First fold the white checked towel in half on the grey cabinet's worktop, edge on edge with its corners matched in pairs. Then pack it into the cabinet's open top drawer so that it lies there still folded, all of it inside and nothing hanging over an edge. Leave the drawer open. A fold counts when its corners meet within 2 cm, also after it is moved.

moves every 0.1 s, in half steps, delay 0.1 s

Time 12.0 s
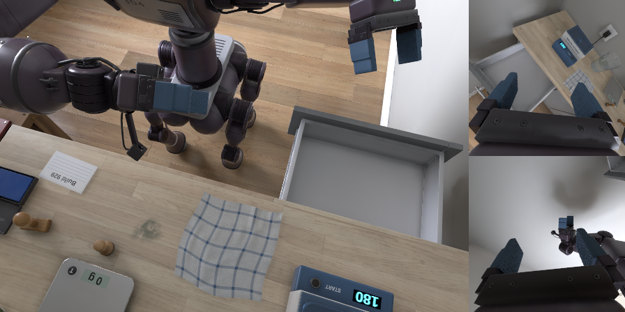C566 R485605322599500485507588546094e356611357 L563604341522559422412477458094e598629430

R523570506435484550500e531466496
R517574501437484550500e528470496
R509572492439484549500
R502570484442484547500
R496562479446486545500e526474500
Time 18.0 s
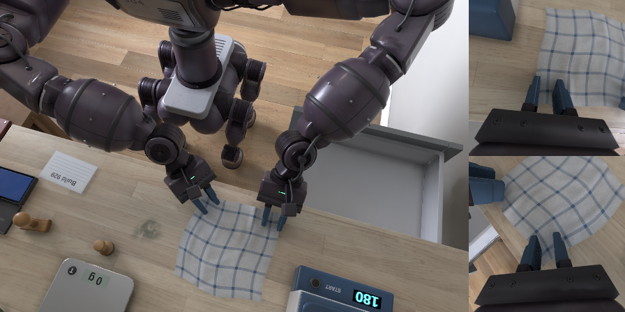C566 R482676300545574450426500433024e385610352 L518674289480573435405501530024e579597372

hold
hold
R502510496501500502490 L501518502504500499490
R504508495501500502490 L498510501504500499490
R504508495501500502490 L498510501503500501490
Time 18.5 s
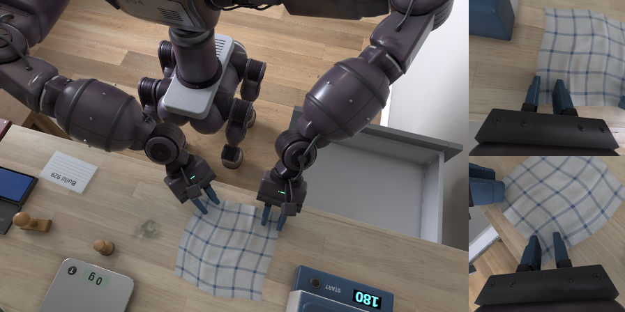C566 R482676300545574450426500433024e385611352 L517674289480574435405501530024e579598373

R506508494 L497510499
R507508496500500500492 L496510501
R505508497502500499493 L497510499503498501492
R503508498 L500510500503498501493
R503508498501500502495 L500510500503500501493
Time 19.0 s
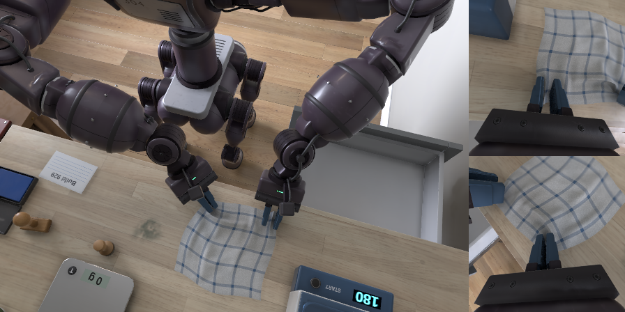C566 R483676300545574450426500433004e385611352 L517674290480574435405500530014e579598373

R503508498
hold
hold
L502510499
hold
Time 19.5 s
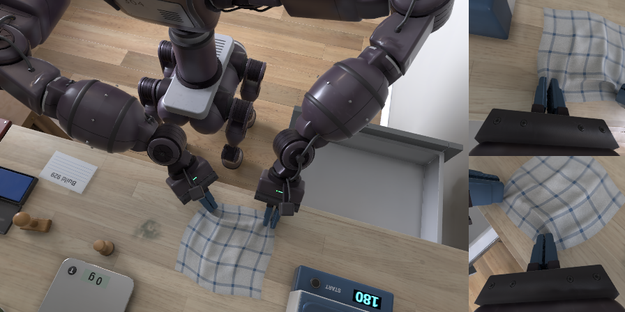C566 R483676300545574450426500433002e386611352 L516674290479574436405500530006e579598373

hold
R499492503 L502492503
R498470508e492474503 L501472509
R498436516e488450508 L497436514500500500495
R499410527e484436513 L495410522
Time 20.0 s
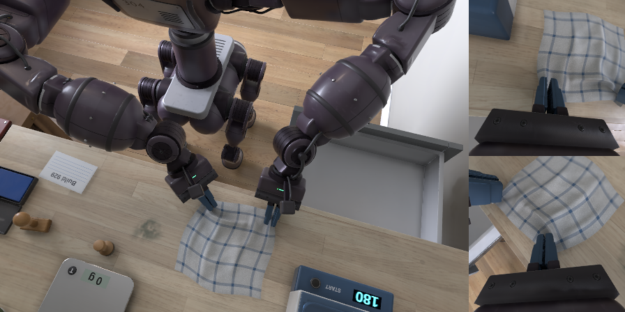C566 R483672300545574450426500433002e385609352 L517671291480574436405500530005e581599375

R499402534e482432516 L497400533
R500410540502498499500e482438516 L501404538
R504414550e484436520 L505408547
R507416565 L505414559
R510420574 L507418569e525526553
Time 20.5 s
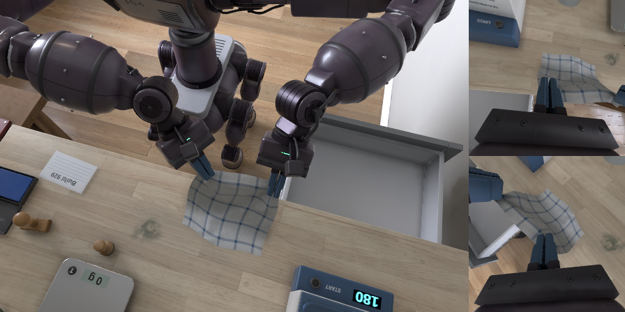C566 R483648311545574451426500432002e381592356 L517645301480574436405500530002e589604387

R510426574 L509422573
R509428573e498442525 L511424572
R507432569e499444527 L509430568
R506476549 L504470550499500498500
R497532514 L498520518
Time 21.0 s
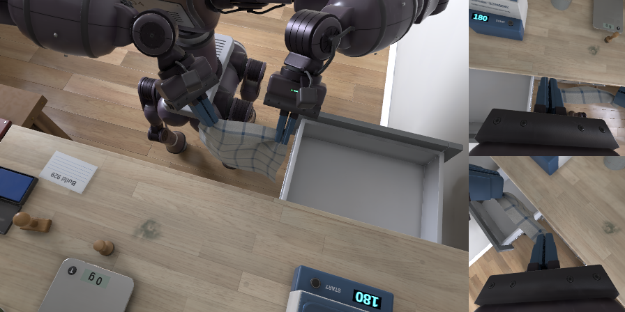C566 R486628330545574450426500432002e379576363 L519625319479574436405500530002e594611400

R489568472 L489558476
R482566447 L484564450
R478546430e490536485 L478550433
R473532418e488530489 L474534419
R469526405e488532489 L472528406
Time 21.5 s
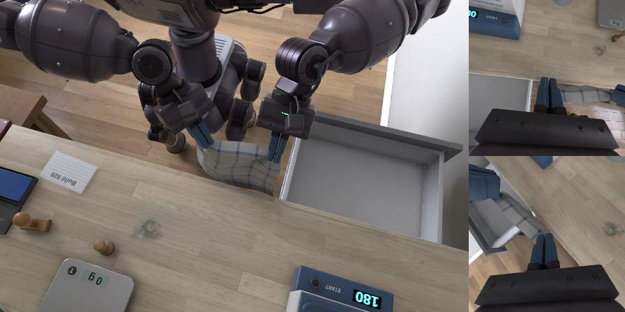C566 R482641320545574451426500432002e378584359 L515637310480574436405500530002e593609395

R469526405e490538488 L470526403
R471524409e494540487 L469526405
R471528412e498542487 L471530409
R472534413 L474538412
R473538415 L475542414501500502500
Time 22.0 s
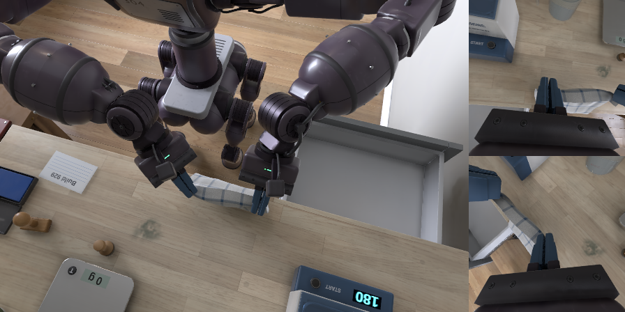C566 R474649294545575451426500432002e376595356 L507645284480574436405501530002e578595372

R474538419 L475544418
R477538424 L476542423
R481532438 L480536437
R486524457 L485526455
R493510478 L493514478
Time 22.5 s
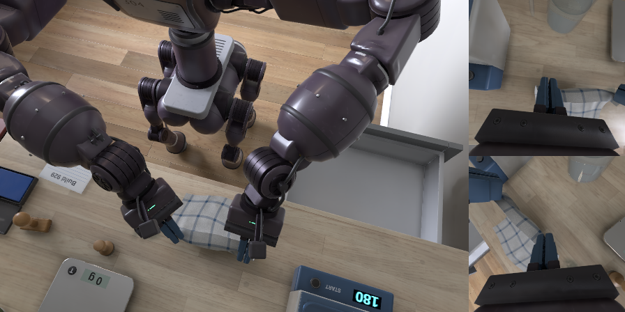C566 R469658278545575451426500432002e379606353 L502654268480575437405500530002e566590360

hold
R500502500
hold
hold
L500500500
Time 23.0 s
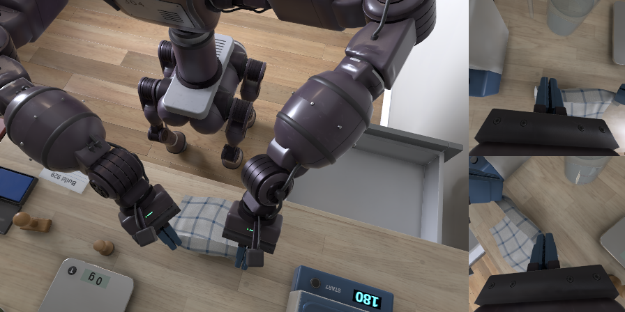C566 R468658276545575451426500432002e380608353 L501655266479574436405500530002e563590358

hold
R501504509 L503504508
R504510524 L507510522
R509516547 L511520543500498500500
R515522567 L515528564
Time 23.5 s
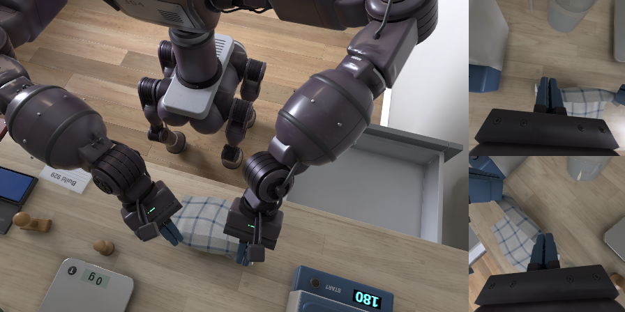C566 R469660281545574451426500432002e378607353 L502657271480574436405500530002e566591360

R516534576500498500500e486480504 L518540572500498500500
R514544569 L518548565
R509552551 L512556547
R506558532 L508558531
R504554517 L505552518
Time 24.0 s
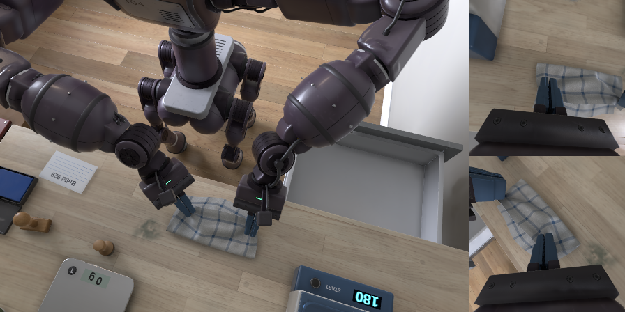C566 R472669295546574451427500432002e376605353 L506668284480574436404500529002e572594365

R503540508 L503540508
R499522503500500500514 L501522502500500500514
R498510501 L503510501
R497506499501500502524 L506510498502500499524
R496506501 L508510497
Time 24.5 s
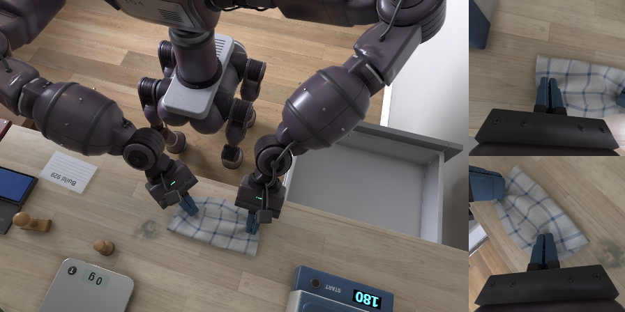C566 R473676297546574451427500432005e376611353 L506674286480574435404500529002e571595364

L508510497
R494506499 L509510496
hold
R494506499 L511508495
R494496499 L511502495
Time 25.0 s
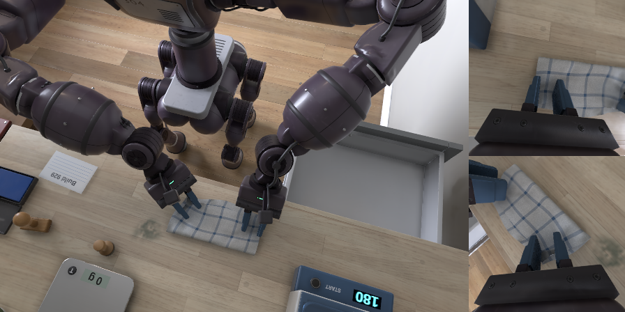C566 R472676298546574451427500431025e375610353 L507674286480574436405500530024e572595364

R493478500e493476504 L509490496
R488452503500500500505e487458509 L505472497500498500503
R482420512499502498500 L500450500500500500500
R467410526499506498518 L497438502502500499518
R450412537499508498500 L496442501508500497500
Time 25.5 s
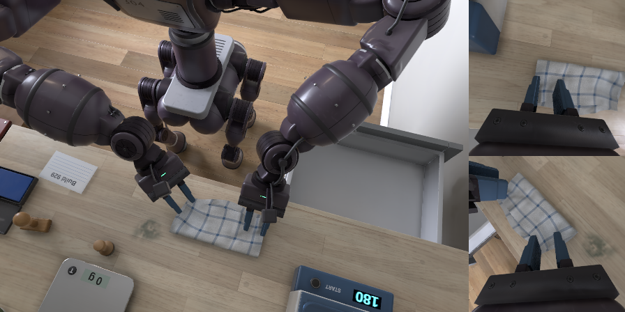C566 R469664299546574450426500432032e372604354 L508667285481574436404500529026e574595367

R440422544499510498516e433436532 L493454497509500496525
R439422545497510499500 L493462500508500497500
R448432541497508499505 L497474502506500498500
R462450530499506498500
R478474517 L499500498
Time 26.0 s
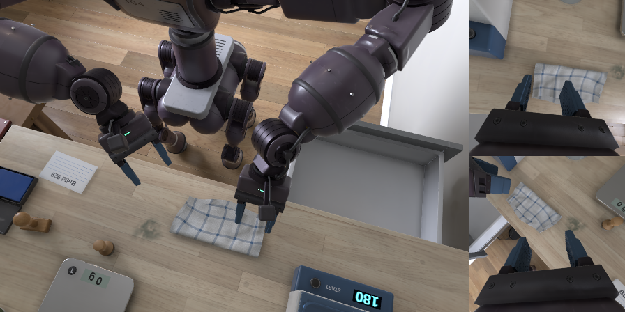C566 R454644310543572445421500439060e354587364 L507657286482579441404500529051e575593369

R491490504500502500500
hold
R500500500
hold
L499512498500500500495
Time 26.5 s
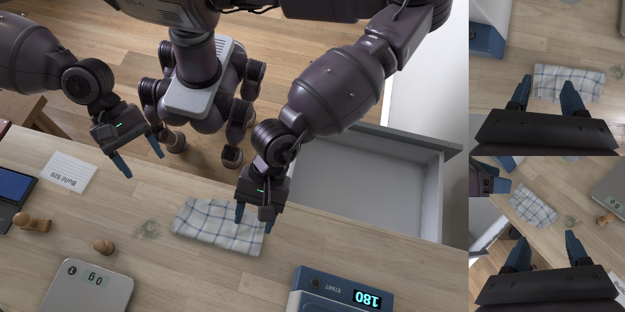C566 R453642311542572444420500439060e353587364 L507657285482579441404500529051e575593369

L498530497
L496548493500500500487
L495562492e479504475
L496562493e477508472
L498550497e484508479
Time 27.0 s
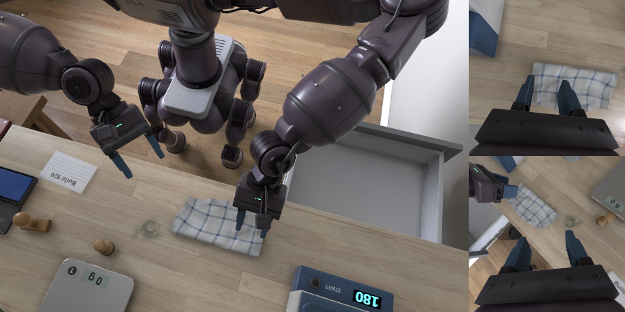C566 R453643311542572445420500439060e353587364 L506667284482579441404500529038e572593365

L499536498
L501532502
L500526500500500500482
L497514499
L497512502503500501490
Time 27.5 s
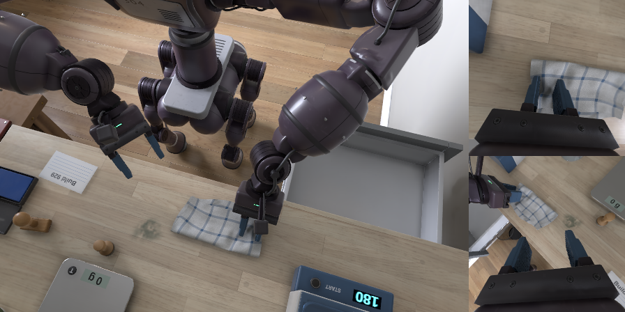C566 R453642311542572445420500439060e353586365 L505674284482578440404500529021e569594361

L497512502503500501490
L497512502503500501492
L497512502503500501494
hold
hold
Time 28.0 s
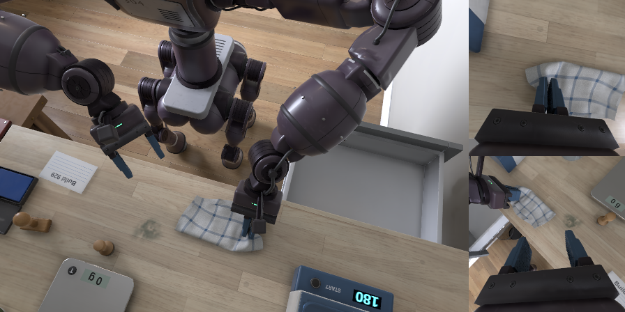C566 R453643311542572445420500439060e353587364 L505674284482578441404500529005e568594361

L502512499
hold
hold
L500496500
L496478501
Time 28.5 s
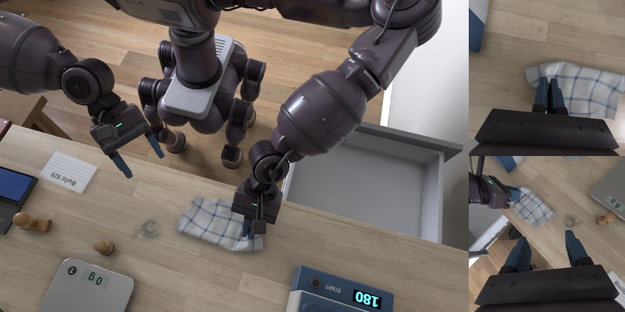C566 R453643311542572445420500439060e353587364 L505674284482579441404500529005e568594361

L491446501
L488416503
L488402508
L489404509500500500500
L493402512
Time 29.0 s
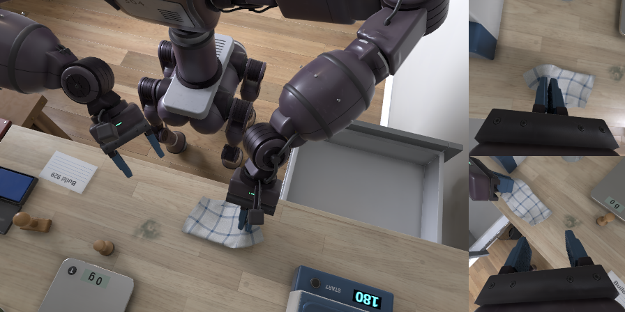C566 R453642311542572444420500439060e353586365 L502657285482579441404500529004e571592365

L498400518
L501402523
L501414523
L501436516
L502458511
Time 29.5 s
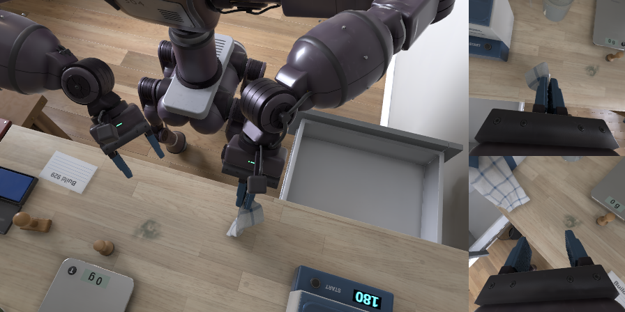C566 R453642311542572445420500439060e353586365 L502632291482579441404500529004e577592373

L501478504
hold
hold
hold
hold
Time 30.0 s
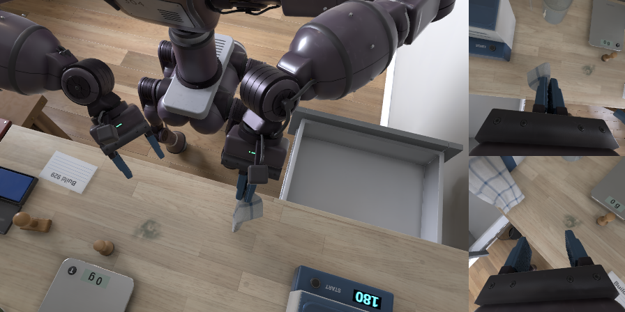C566 R453643311542572445420500439060e353586364 L502629291482579441404500529004e577592373

hold
hold
hold
hold
hold
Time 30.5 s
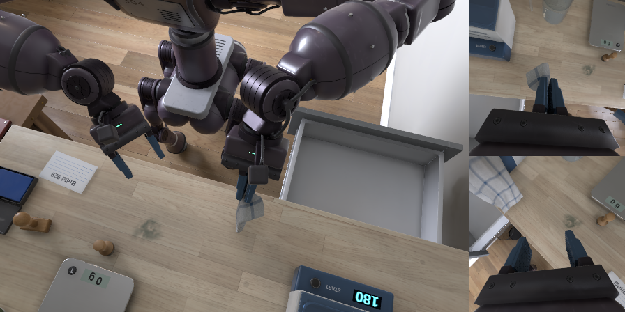C566 R453643311542572445420500439060e353586364 L502629291482579441404500529004e577592373

hold
hold
hold
hold
hold
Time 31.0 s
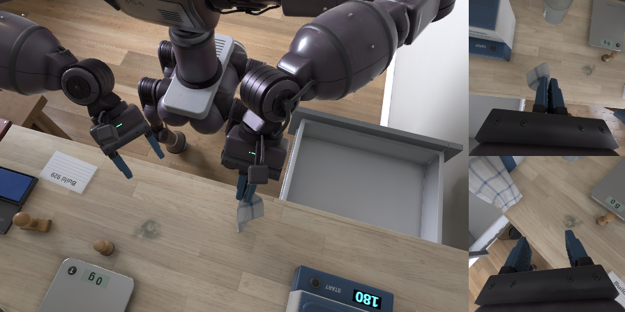C566 R453643311542572445420500439060e353587364 L502629291482579441404500529004e577592373

hold
hold
hold
hold
hold
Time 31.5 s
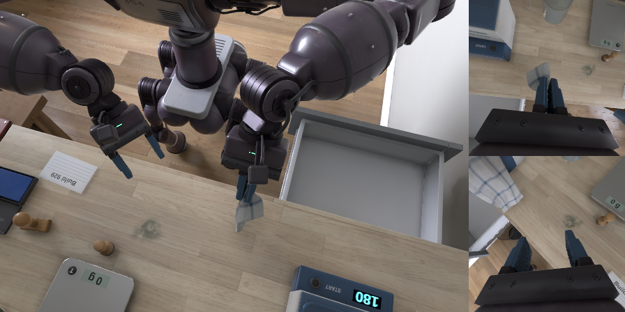C566 R453643311542572445420500439060e353587364 L502629291482579441404500529004e577592373

hold
L506502517500498500500
L513506539502494499500
L522508570502490499500
L527512590502486499500
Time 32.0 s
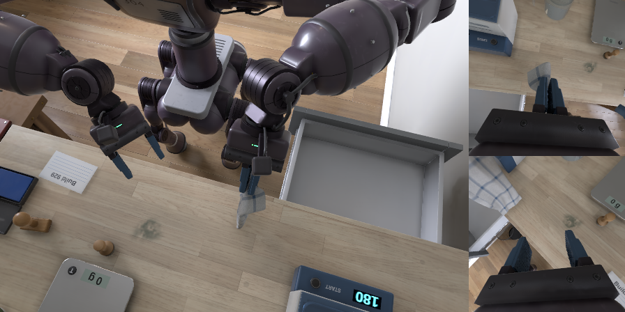C566 R453643311542572445420500439060e353587364 L504630296484579441403500526004e579593375

L532522603504484499500e546554556
L536532603504482499500e541552559
L537556590506482498500
L536578570506484498500
L533596540504486499500
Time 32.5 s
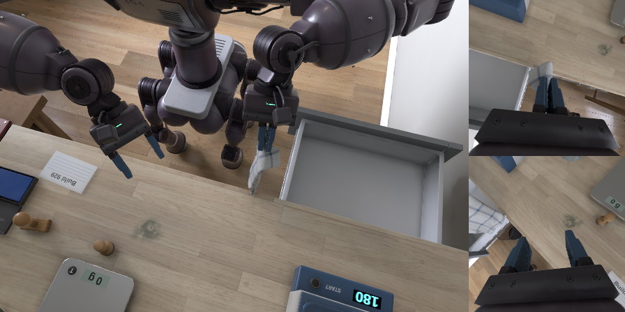C566 R453642311542572445420500439060e353587364 L512638320493581442401500512004e590606389

L531604518504488499500
L537604505504488499500
L546596497503490501500e505508523
L563580490
L576564484
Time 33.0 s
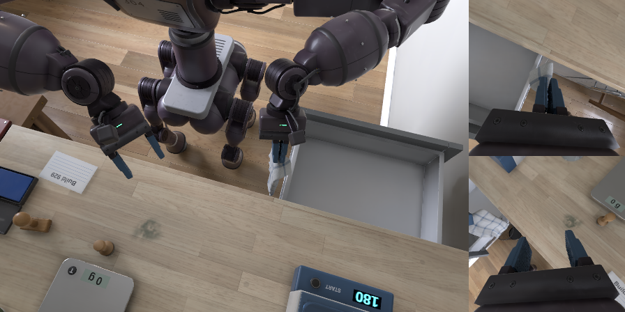C566 R453643311542572445420500439060e353587364 L524666323499583444400500502004e594613399

L585550480500498500500
L587546479
L587548479
L585552480
L581558485
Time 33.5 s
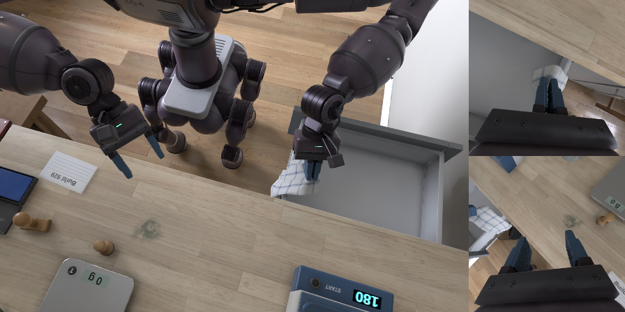C566 R453643311542572445420500439060e353587364 L546679318499583444400500501004e597618411

L578564487
L574568490
L573570491
L571570492
L569568493
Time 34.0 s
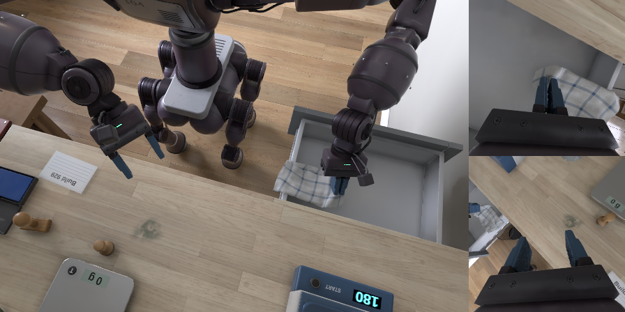C566 R453643311542572445420500439060e353587364 L564694315499583444400500501004e597620413

L568562494
L566556495
L562548496
L558544498
L547534498
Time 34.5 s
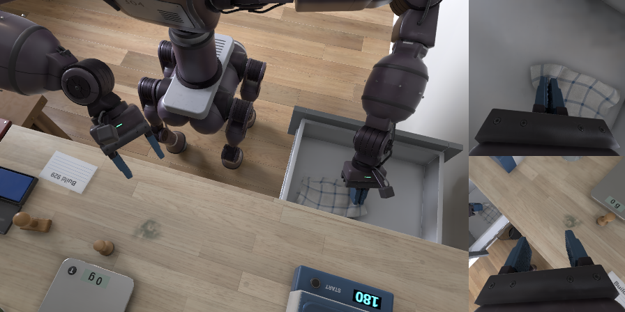C566 R453643311542572445420500439060e353587364 L582710314499583444400500501004e597620408

L532524498
L514512500
L507512503
hold
hold
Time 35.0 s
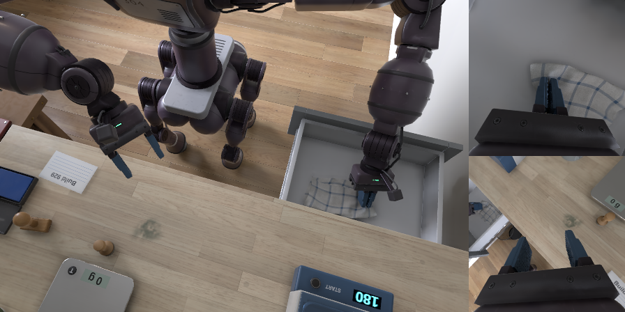C566 R453643311542572445420500439060e353587364 L586712314499583444400500502004e596619405

L506510501502500499519
L507508503500500500536
L508508502
L508508502
L513508501502498499500
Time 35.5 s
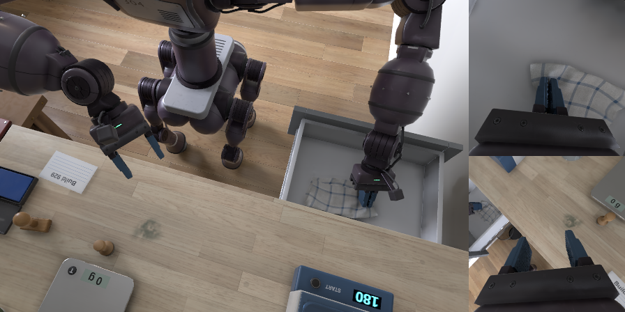C566 R453643311542572445420500439060e353587364 L587712314499582443400500502017e596619405

L516508502
L516508502
L513506501
L508494502
L503478501501500502500
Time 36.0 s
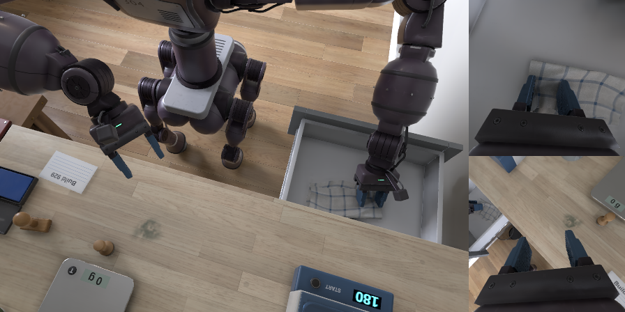C566 R453643311542572445420500439060e353587364 L590712314500583444400501501040e596616404

L497450499
L493428500500500500512
L489414502498500501500
L484410501496500501525e508500564
L478404500e508512564
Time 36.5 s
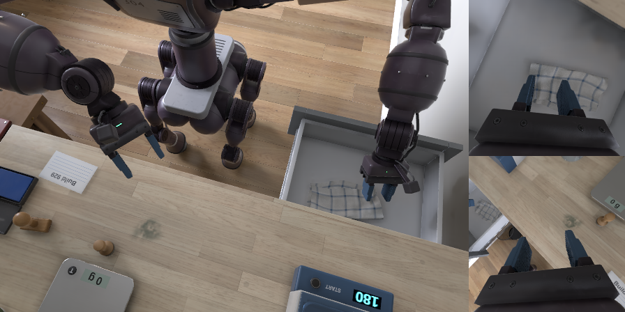C566 R453642311542572445420500439060e353587364 L588696314499582443400500501040e596610410

L476402499496500501538e507526562
L476400499496500501500e504518550
L477404501496500501526
L476408499496502501500
L479418501496500501504e500520519
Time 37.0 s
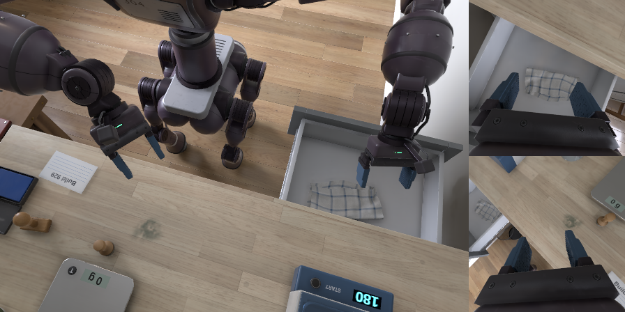C566 R453643311542572445420500439060e353587364 L582671314499580440400500501090e597613424

L486438500497500499500e502524513
L490460499497500499500
L494480499
hold
hold
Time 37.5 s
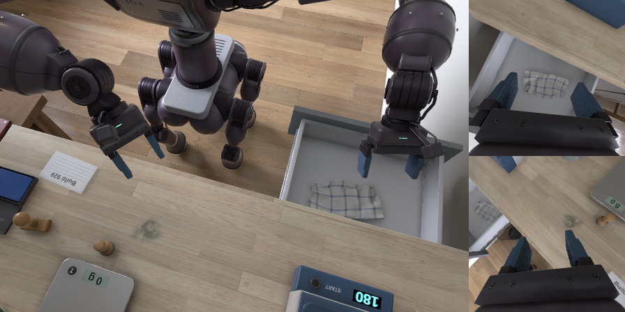C566 R453642311542572445420500439060e353587364 L579659314499579438400500501094e598616427

hold
hold
hold
hold
hold
